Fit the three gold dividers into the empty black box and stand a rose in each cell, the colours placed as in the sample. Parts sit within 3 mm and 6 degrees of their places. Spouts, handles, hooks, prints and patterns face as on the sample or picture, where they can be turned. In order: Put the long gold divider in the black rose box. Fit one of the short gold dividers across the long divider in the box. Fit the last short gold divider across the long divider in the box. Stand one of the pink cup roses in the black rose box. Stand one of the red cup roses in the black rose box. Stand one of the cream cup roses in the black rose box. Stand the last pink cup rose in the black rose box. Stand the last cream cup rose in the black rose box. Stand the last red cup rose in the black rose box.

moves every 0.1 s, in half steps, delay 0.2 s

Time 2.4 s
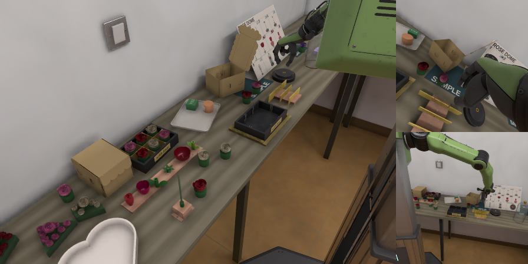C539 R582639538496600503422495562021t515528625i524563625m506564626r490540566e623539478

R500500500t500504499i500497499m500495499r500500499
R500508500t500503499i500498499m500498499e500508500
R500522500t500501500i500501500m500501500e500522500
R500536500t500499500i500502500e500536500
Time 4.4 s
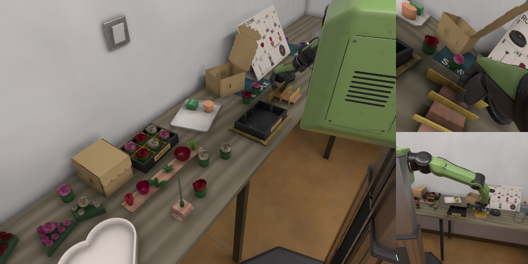C539 R582671538496600503422495562013t515533624i524560626m506561625r490540566e623571478

Rt500501500i500497500m500498500
Rt500504500i500494500m500495500
Ri500494500
Rt500504501i500493500m500495500
Rt500504500i500494499m500495500
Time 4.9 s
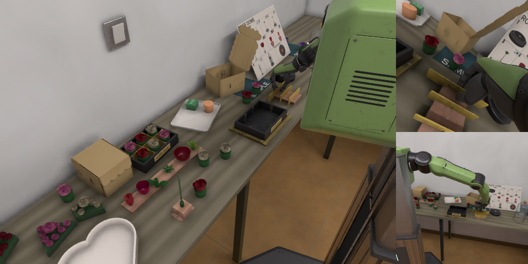C539 R582671538496600503422495562008t515535624i524557626m506558625r490540566e623571478

Rt500504500i500496499m500495500
Rt500504500m500496500
Rt500505499i499496499m500499499r500500499
Rt501509497i498494498m500498498r500500497
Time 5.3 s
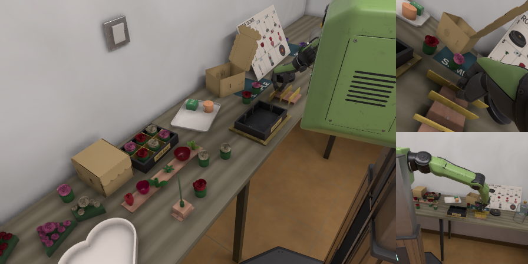C539 R582671538496600503422495562000t515538625i524552626m506553626r490540566e623571478

Rt501511496i498493498m500497497
Rt501511496i498492497m500495497r500500497
Ri498491497r500500497
R500494500e500494500
